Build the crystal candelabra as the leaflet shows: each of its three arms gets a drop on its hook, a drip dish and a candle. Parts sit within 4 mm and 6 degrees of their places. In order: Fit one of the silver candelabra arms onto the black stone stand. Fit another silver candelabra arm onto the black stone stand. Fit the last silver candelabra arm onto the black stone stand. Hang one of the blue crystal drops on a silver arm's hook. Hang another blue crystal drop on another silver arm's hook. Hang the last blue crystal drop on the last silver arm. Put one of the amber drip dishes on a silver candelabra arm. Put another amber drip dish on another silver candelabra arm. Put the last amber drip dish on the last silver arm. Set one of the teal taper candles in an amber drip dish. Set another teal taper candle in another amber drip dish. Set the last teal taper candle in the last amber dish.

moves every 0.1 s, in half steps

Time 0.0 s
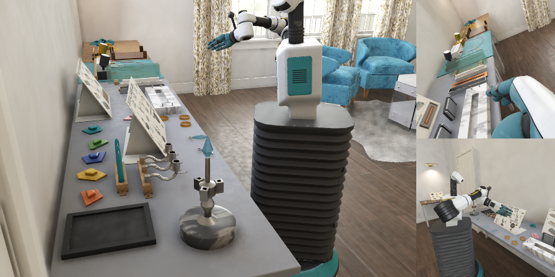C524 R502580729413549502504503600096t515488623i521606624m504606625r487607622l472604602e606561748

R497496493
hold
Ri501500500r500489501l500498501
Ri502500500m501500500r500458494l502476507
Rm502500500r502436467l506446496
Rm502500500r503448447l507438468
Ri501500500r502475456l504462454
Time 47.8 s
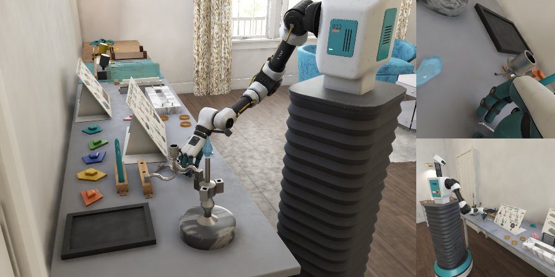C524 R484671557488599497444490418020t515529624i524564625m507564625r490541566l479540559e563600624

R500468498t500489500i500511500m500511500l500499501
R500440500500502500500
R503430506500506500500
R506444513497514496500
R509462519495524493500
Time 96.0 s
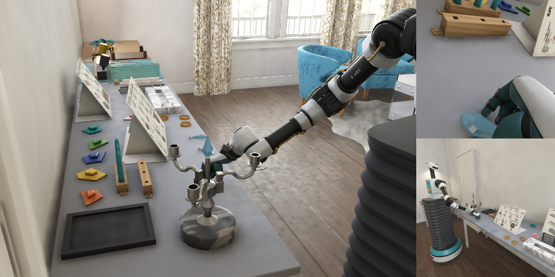C524 R502673536488598483417500555017t515524624i515569626m506544574r490540566l479539560e602591536

Rt500504500i500494500
R501500497t500504500i500493499
Rt500504500i501492499
Rt500502500i500495499
Rt500508498i501491497m500500498r500500498l500500498
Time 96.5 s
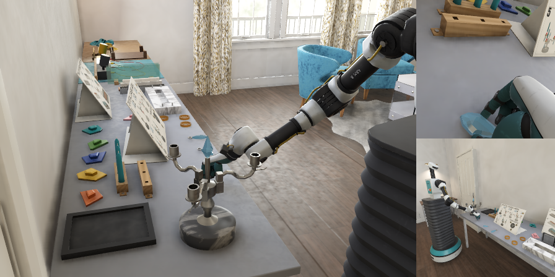C524 R502673536488598483417500555012t515527625i515565626m506544574r490540566l479539560e602591536

Rt501513496i502486495m500500497r500500497
Rt501515496i502485495m500500497l501500497
Rm500500497r500500497
R502482499t501514496i502486496m500500497r500500497l501501498
R500454500m500500497r500500497l501500498
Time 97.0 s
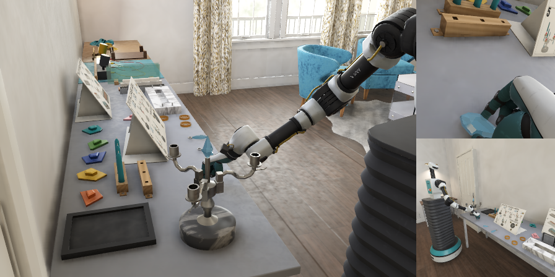C524 R502671536488598482417500555011t515528624i515563625m506544569r490540562l479540556e602590537

R496424495503500501500t501513497i502488497m500500497r500500497l500500498
R491408485506500499500t500508498i501492498m500500497r500500497l500500498
R479400474516500497500t500507498i501493498m500500497l500500498
R465394463526502494500t500509498i501491498m500500497r500501498l500501498
R458390458532504494500t501510497i502490497m500500497l500501498
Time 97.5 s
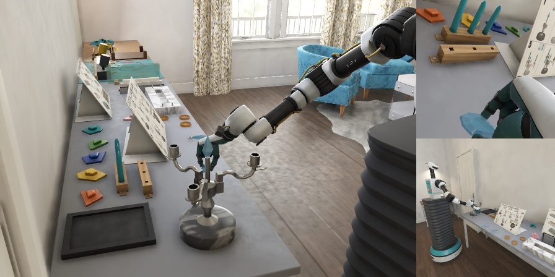C524 R498649531490599495417494556012t515527624i515564626m506544565r491540558l479540553e597576547

R458386458535504495500t502512497i502488497m500501498
R468384464533504495500t502513497i502487496m500501498r499501499l500501499
R477380469531504496500t502515496i502486495l500501499
R485380472530504497500t501515496
R490376474528504498500i502486496r500501499
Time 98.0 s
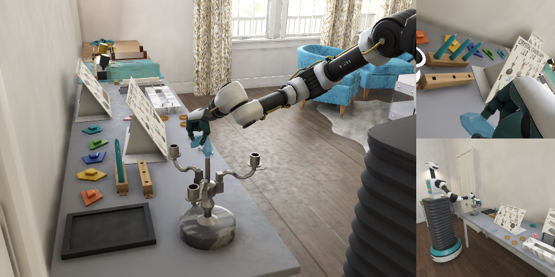C524 R491620525493597522419482555012t515528624i515563625m506545563r490542557l478542551e587579541

R496376478527504496500
R502376481525504497500
R506380484522504496500
R509378487521504497500
R511388490519504498500
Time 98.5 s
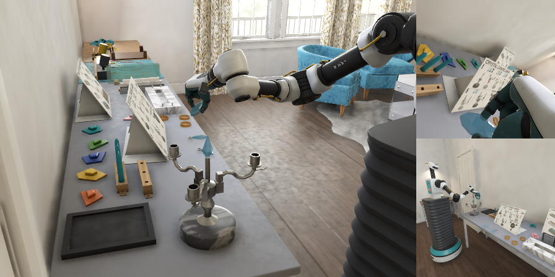C524 R492593522496592538420474554011t515528624i515563626m506545562r490542556l478542551e577581533

R512402492517502499500
R511434495513502499500
R507466497
hold
hold
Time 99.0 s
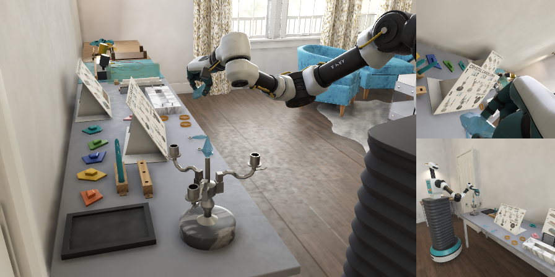C524 R494579521497589546420470553011t515528624i515563626m506545562r490542556l478542551e572581528

hold
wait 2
R499498494
R497498495
R497498495
hold
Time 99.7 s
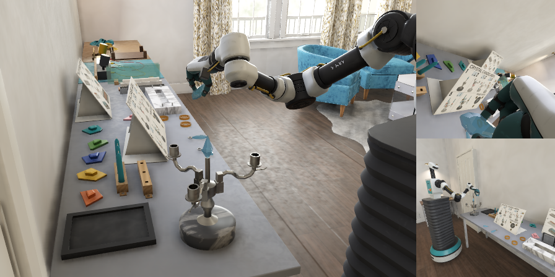C524 R493580521497589546420470553011t515528624i515563626m506545562r490542556l478542551e571582527

hold
hold
B501501503
B503504510
B506508522
B509513535
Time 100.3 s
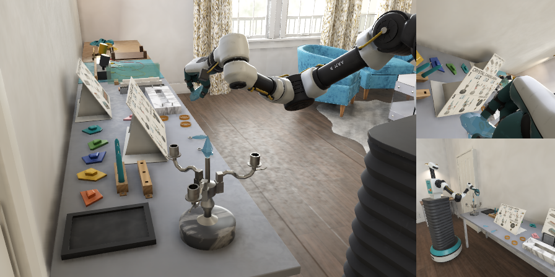C524 R492580518496589546419470551011t515528624i515563626m506545562r490542556l478542551e569582522

B512518546
Rt500510498i501490497r500501499 B515522556
Rt500506499i501494499r500501500 B517526565
Rm500500501l500500501 B519528572
Ri501494498m500500502r500500501 B520531578
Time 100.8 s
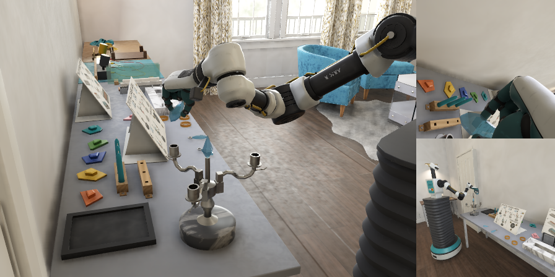C524 R479580469487589544410470533012t515527624i515564626m506545563r490543556l478542551e554582491

Ri501493498l501499501 B520532581
B520533583
B520532582
B520531581
B519529576
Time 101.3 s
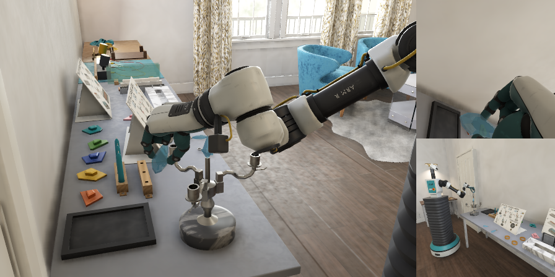C524 R479580400475589539405470506012t515527624i515564626m506545564r490543557l479541552e544582444

B518527570
B516525563
B514521554
B511516544
Rt500508498i501493498m500499501r500500501 B508512532
